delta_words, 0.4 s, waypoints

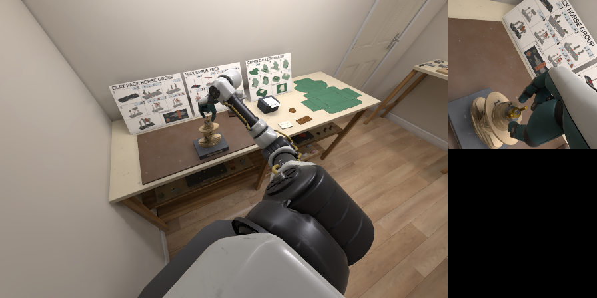R -77 455 578, 0 100 0, -86 0 50, 19, tips 15 23 124, 15 71 125, 6 43 74, -10 40 66, -21 39 59. Base. Head -45 50. Camera 694, 0 77 64, 100 0 0

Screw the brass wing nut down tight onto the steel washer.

R right 0 close 10t500507500i500493500m500500500r500500499l501500499 B500500500 E500500
